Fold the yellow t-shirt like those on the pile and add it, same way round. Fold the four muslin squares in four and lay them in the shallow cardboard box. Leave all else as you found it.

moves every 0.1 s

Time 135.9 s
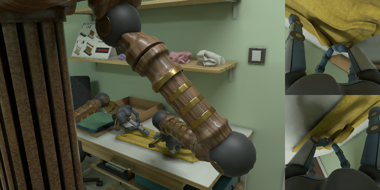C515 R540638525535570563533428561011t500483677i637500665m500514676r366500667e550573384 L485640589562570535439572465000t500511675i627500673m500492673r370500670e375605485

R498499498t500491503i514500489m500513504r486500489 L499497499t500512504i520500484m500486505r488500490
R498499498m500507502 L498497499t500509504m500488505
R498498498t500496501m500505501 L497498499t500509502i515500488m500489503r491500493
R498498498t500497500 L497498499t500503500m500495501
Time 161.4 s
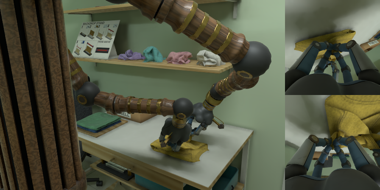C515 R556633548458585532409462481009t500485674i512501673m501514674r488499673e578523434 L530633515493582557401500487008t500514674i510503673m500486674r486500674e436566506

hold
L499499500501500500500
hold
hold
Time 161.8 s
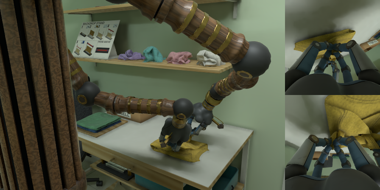C515 R556633549458585532409462481009t500485674i512501673m501514674r488499673e578523434 L530633515493581558401500487008t500514674i510503673m500486674r486500674e436566506

hold
R501499498501500501500 L500500498501500501500
R503500497502500502500 L502500497502499503500
R505500495503500503500 L504500495503499504500
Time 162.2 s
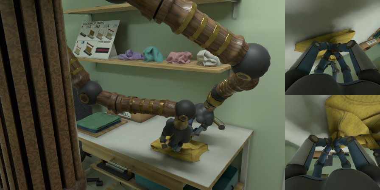C515 R557633548456583534410461480009t500485674i512501673m501514674r488499673e577525433 L531633514490580559401498486008t500514674i510503673m500486674r486500674e439564506

R507500494503500504500 L507501494503499505500
R507501494504500504500 L507502493503499505500
R507501494504500504500 L507501493504498505500
R507500494503500504500e495508498 L506501493504498505500
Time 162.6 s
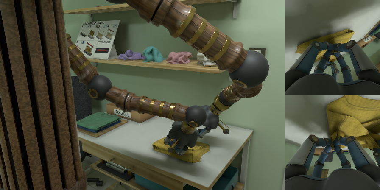C515 R560633545450578538413456477009t500485674i512501673m501514674r488499673e575529429 L535634512482575564402490483008t500514674i510503673m500486674r486500674e450558502

R507500495503500504500e495507499 L506500493503499505500
R507500494504500504500e494509499 L506501493503499505500
R507501494504500504500 L506501493504499505500
R506500495503500504500 L506500494503499504500
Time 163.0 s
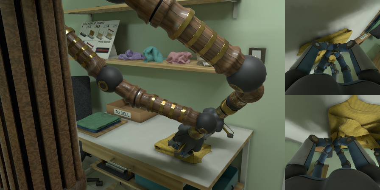C515 R564634543445572542416452475009t500485674i512501673m501514674r488499673e572532427 L538635509474569568403483481008t500514674i510503673m500486674r486500674e463547494

R505500496502500503500 L505499494502499504500
R503500497502500502500 L503499496502499503500
R502500497501500502500 L500498497
hold
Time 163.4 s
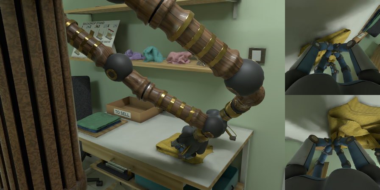C515 R566634542442569544418449473009t500485674i512501673m501514674r488499673e570535427 L540635507471566569404480479008t500514674i510503673m500486674r486500674e474534483

hold
hold
hold
hold
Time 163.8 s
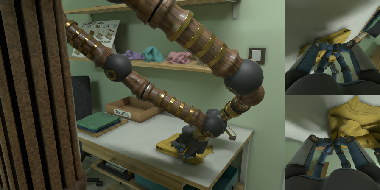C515 R566634542443569543418449474009t500485674i512501673m501514674r488499673e570535427 L540635508471567569404480479008t500514674i510503673m500486674r486500674e473534484

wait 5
Rt500511493i484499490m499481488r517501489 Lt500490494i485497490m500518489r518500488
Rt500509495i487499492m499485491r514501491 Lt500493497i490497494m500513493r514500492
R499499500t500507496i489499494m499487492r512501493 Lt500495497i492497495m500512494r512500493
Rt500501500i497499499m499495498r503501499 Lt500501500i500497500m500504499r504500498
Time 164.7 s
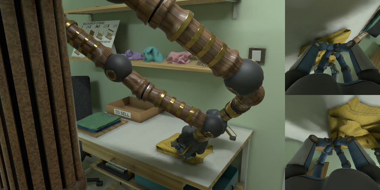C515 R566634542443569543418449474009t500485675i512501673m501514674r488499674e570535427 L540635507471566569404480479009t500514675i510503673m500486675r486500675e473534484

Rt500492503i509499504m499508503r491501504 L497497501t500509503i512497505m500492503r492500503
Rt500490504i513499506m499511505r487501505 L497496500t500511504i515497506m500488504r488500504
Rt500490503i514499505m499512504r486501504 Lt500509503i515497505m499488503r487500504
Rt500496501i508500502m500507502r492500502 Li508499502m499494502r493500502
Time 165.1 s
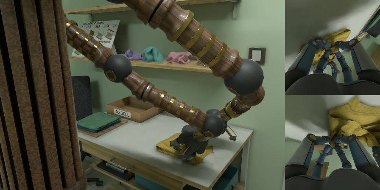C515 R566634542443569543418449474029t500475679i524500678m500524679r476500678e570535427 L540634507471567569404480479029t500525679i524500679m500476678r476500678e473535484

R499499499t500497500i505500500m500505500r495500500 Lt500504500i505500500m500496500r496500500
R500499499i502500500r498500500 Lt500502500i502500500m500498500r498500500
hold
hold
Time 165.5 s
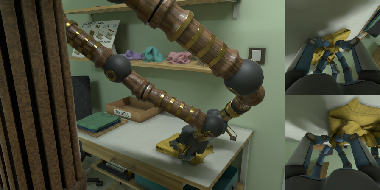C515 R566634542443569544418449474036t500472679i528500679m500528679r472500678e570535427 L540634507471567569404480479036t500528679i528500679m500472679r472500679e473535484

Rt500497500i503500500m500502500r497500500 Lt500503500i503500500m500497500r497500500e512479485
hold
L498496499500500500500t500502500i502500500
hold
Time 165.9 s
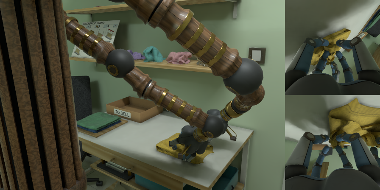C515 R566634542443569544418449474041t500469679i530500678m500530679r470500678e570534427 L540635507471566569404480479041t500531679i531500679m500470679r470500679e476529480

R499498500t500497500i503500500m500503500r497500500 Lt500503500i503500500m500497500r497500500
L496498501e498508505
R500499499i503500500m500503500 L497498500499500499500m500497500e492519514
R501500498 L498498500498501497500e486528523
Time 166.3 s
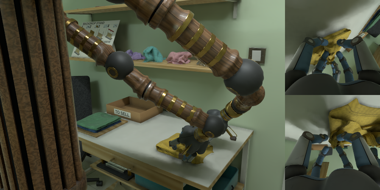C515 R567634542443569543418449474046t500467679i533500678m500533678r467500678e570535427 L540635507471567568404480479047t500533679i533500679m500467679r467500679e474533483

R503500496 L499498499497501496500
R504500495 L501500497496501495500
R505500494 L504499495495501494500
R506501494 L504500494496502495500
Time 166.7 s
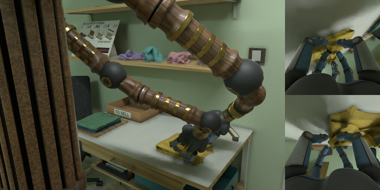C515 R569635540443569543418449473047t500467679i534500678m500533679r467500678e570535426 L542635505478573565403487482048t500534679i533500679m500466679r467500679e466544492

R505501495 L504500496497501496500
R503500496 L503499497498501497500
R501500497 L501499498
L499500499499500499500
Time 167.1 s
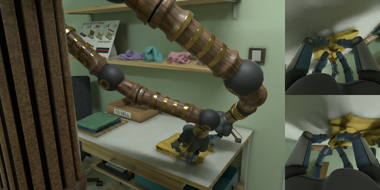C515 R571636538443569544418449474047t500466679i534500678m500533679r467500678e570535426 L544635504482576563402490484048t500534679i533500679m500466679r467500679e464546493

hold
hold
hold
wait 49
R499497500 L498497500
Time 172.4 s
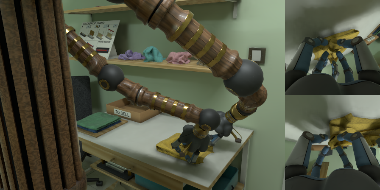C515 R571636538443569543418449474047t500466679i534500678m500533679r467500678e570535426 L545635504482577562402491484048t500534679i533500679m500466679r467500679e464546493

R500491498500500497500 L497492499498500499500
R501484497499501494500e510487487 L496485499495501497500
R502478496498502492500e514480483 L494479498493501495500
R501474494498502491500e515476481 L493475498491501494500
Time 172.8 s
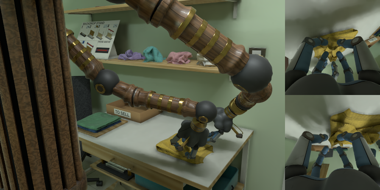C515 R572630537449574543414455476047t500466679i534500678m500533679r467500678e574530420 L544630503486581557401494485048t500534679i533500679m500466679r467500679e457553499

R501475493498501491500 L493476500491502494500
R502478493497501490500 L494480502491503495500
R503482492497501491500 L493483504492506496500
R502484492498501493500 L491485507493508497500
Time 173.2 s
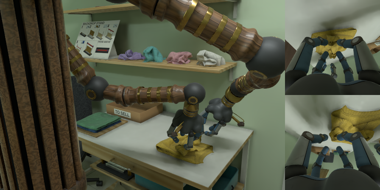C515 R574621534462583541408468479047t500466679i534500678m500534679r467500678e580518413 L542621503497589545400501491048t500534679i533500679m500466679r467500679e445561506

R501486492498501493500 L487486510493509498500
R501486491497501493500e509479494 L485487512493509498500
R501486490497501493500e509478495 L482488516494509498500
R500488490497501493500e508480495 L479489519494509498500
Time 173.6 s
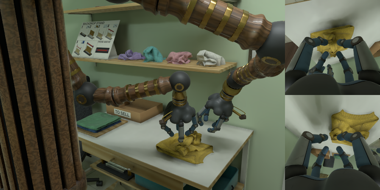C515 R576615530472588539404477482047t500466679i534500678m500534679r467500678e584508409 L536615508506594534400504505048t500534679i533500679m500466679r467500679e432567510

R500489489497501493500e506483496 L476490521494509498500
R500491489497501493500e505484496 L474491524494509498500
R500492489497501493500 L472492527494509498500
R500493488497501494500 L470494530494509498500
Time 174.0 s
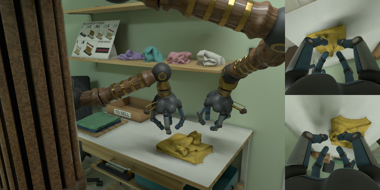C515 R577611525482592536402487484047t500466679i534500678m500534679r467500678e587501406 L525611518514596523402509519048t500534679i533500679m500466679r467500679e415573510

R499495488498501494500 L471496530494508498500
R499496489498501494500 L474498528495507498500
R499498492498500495500 L479498522496506499500
R499499494498500497500 L484499516498504500500
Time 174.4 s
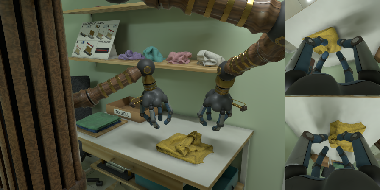C515 R578610520491594533401496486047t500466679i534500678m500534679r467500678e587497404 L514610529519597513406515530048t500534679i533500679m500466679r467500679e403576507

L491500510499502500500
R499499499 L496500504
R499499500500500499500
hold
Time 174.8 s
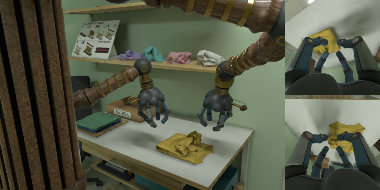C515 R578610519492594532401497486047t500466679i534500678m500534679r467500678e587497403 L512610532520597511406515531048t500534679i533500679m500466679r467500679e401576506

L499499499
hold
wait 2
L499500500
hold
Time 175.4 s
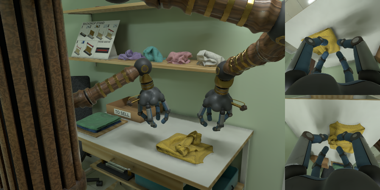C515 R578610519493594532401497486047t500466679i534500678m500534679r467500678e587497403 L512610532519597511406515531048t500534679i533500679m500466679r467500679e401576506

hold
R494499504498500499500 L497501501498499499500
R490499510496500497500t500499500i501500500m500501500r498500500 L495504504496497498500t500501500i501500500m500499500r499500500
R486499517494501495500e507499532 L492506507493496496500
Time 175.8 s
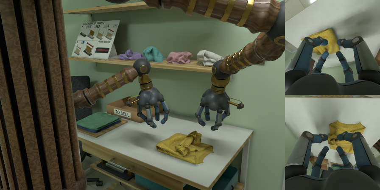C515 R575610522495596528401499486048t500466679i534500678m500534679r466500678e588497407 L511611533521597508406518528049t500534679i534500679m500466679r466500679e400576506

R483500521493501493500t500498500i502500500m500502500 L490508508491495495500t500502500i502500500m500499500r498500500
R481500522492501492500 L489508508491495495500
R481500522492501492500r499500500 L490508508491495495500i502500500m500499500r498500500
R481500521492501492500 L491508507491495495500i501500500
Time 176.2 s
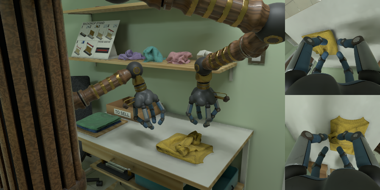C515 R568611531507598517401509487051t500464679i536500679m500535679r465500678e590498426 L507615536529596496406529517051t500536679i536500679m500465679r464500679e394577503

R481501521492501493500t500499500i501500500m500501500r498500500 L492508506491494495500t500501500i501500500m500498500
R481502520492501493500 L493508505491494495500i501500500r499500500
R480503519491501492500t500499500i501500500m500502500 L493508505491495495500t500501500r499500500
R480502519491501492500t500499500 L495508504491496495500t500501500i501500500
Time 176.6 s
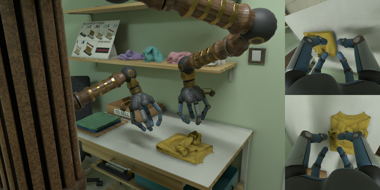C515 R560612540518598504403519487053t500463679i537500679m500537679r463500678e587500448 L505619538537592486407538504054t500537679i537500679m500463679r463500679e390577500

R479502519492501493500 L496508503491496495500
R478503519492501493500e484503552 L496508502492497496500
R476505520492500493500 L497507502493498497500
R474506521492500493500 L498506501493498497500
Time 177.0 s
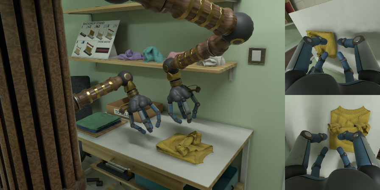C515 R551614548529596492405527485055t500463679i537500679m500538679r463500678e580502470 L504622539543587476410543496054t500537679i537500679m500463679r463500679e388578499

R473507521492501492500 L498506501493498497500
R474507521492501492500 L497506502493498497500
R474508521491501493500 L498506502493498497500
R476509520492501493500 L498507501493498497500
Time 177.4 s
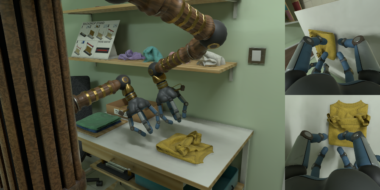C515 R540618557539590479408536483055t500463679i537500679m500538679r463500678e565507492 L504625539547582468412546488054t500537679i537500679m500463679r463500679e387577499

R479510517492500493500e460509541 L498507501494498497500
R482512513492500493500e459509537 L499507501494499497500
R486512511492501493500 L499508500493499497500
R491514507493501493500 L499509500493498497500
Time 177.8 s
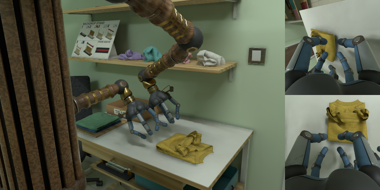C515 R533623563548581467412543479055t500463679i537500679m500538679r463500678e547511508 L504629539552576461415548481054t500537679i537500679m500463679r463500679e387577499

R495516503493500493500 L500511499494498497500
R498519500493500493500 L504513497495498496500
R498523499494500494500 L507515495496499496500
R499523499495500494500 L508515493496499497500
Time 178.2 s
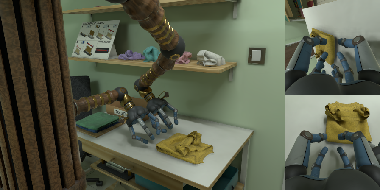C515 R532632563555572458417549475055t500463679i537500679m500538679r463500678e530519514 L506635538557570456418551475054t500537679i537500679m500463679r463500679e388577500

R499522499496500495500 L508514492497499498500
R499517499497500496500 L506511494498499498500
R499511499498500497500 L504507495
R500505499 L501503497
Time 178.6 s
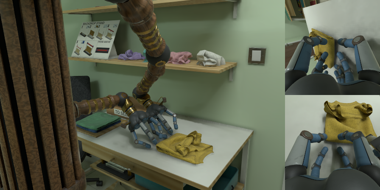C515 R532639563559567454419552473055t500463679i537500679m500538679r463500678e514526517 L509639536559567455419552473054t500537679i537500679m500463679r463500679e388577501

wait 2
R500499499
hold
L500500499
hold
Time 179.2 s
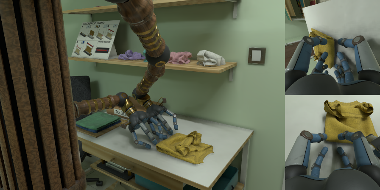C515 R532639563559567455419552473055t500463679i537500679m500538679r463500678e514527517 L509640536559567455419552473054t500537679i537500679m500463679r463500679e388577501

R500499498
L500499499
hold
hold
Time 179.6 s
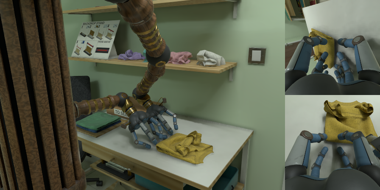C515 R532639563559567455419553473055t500463679i537500679m500538679r463500678e514526517 L509640536559567455419552473054t500537679i537500679m500463679r463500679e388577501

R503499497 L503500497499500499500
R506500494 L506500495
R509501492 L510501493500500500500
R510502491 L512501492
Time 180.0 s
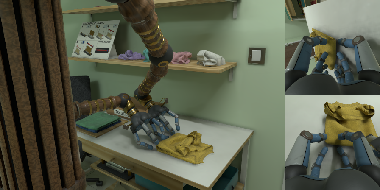C515 R535640561559567455419553473055t500463679i537500679m500538679r463500678e517527515 L512640534559567455420553472054t500537679i537500679m500463679r463500679e389577501

R509502491 L511501493
R508502492t500502500i499500500m500498500r501500500e505499499 L508501494i499500500
R506501494t500503499i496500499m500496499r503500499 L505501495t500497499i495500498m500505498r505500498
R503500496t500502500i499500500m500499500r501500500 L503501496t500498500i497500500m500502500r502500500
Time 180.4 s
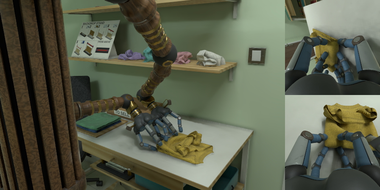C515 R538641558559567455419552473051t500465678i535500678m500535678r464500678e521526514 L516641532559567455419553472051t500536678i535500678m500465678r465500678e391577503

R502500497t500502499i497500499m500497499r503500499 L503501497t500498499i496500499m500503499r504500499
R502500497t500507497i490500496m500490496r510500496 L502501497t500491497i487500495m500513495r513500495
R502501497t500503501i497500501m500496501r503500501 L502500497t500482492i474500487m500525488r526500487
R502501497i499500502r501500502 L502500497t500479489i470500483m500529484r530500483
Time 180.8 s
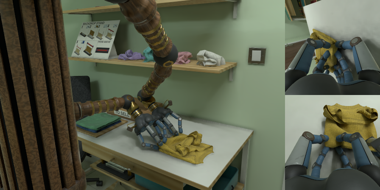C515 R539642557559567455419552473041t500469678i530500678m500530678r469500677e522526514 L517641531559567455420553472021t500522673i517500671m500482671r482500671e391577503

Rt500501502i500500502m500500502r500500502 L501501498t500484492i479500488m500521488r521500488
R501500498t500505498i493500497m500493497r506500497 L501501498t500490496i486501493m499514493r514499493
R501500497t500514493i480500490m500480490r520500490 Lm499514493r514498493
R501500497t500521489i471500483m500470483r530500484 L501500498t500490495i485501492m499516492r515498492
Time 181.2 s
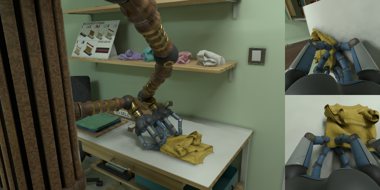C515 R540642557559567455419552473020t500479674i518500673m500519673r481500673e523527513 L517642531559567455420553472014t500518673i514499671m501485671r485502671e391577503

R502500498t500518490i474500485m500474484r526500485 L501501498t500489495i484501491m499517491r516498491
R502501498i482501490m500482490r516500491 L501501498t500489494i483501490m499517490r517498490
R502500498m501482490r516500491 L501500498t500488493i482501489m499518489
R501500498t500511494i483502490r517500490 L501500498t500487493r518498489
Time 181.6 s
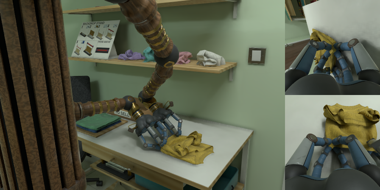C515 R541643556559567455419552473011t500483673i513498671m499514672r486500671e523527513 L518643530559567455420553472013t500518673i514499672m501485672r486502671e392577503

R502500498m501482488 L501501498
Rt500512494i482502489m501481488r518500489 L501501497i481501489m499519489
R501500498t500512493 Li481501488m499520488r519498488
L500500498t500487492
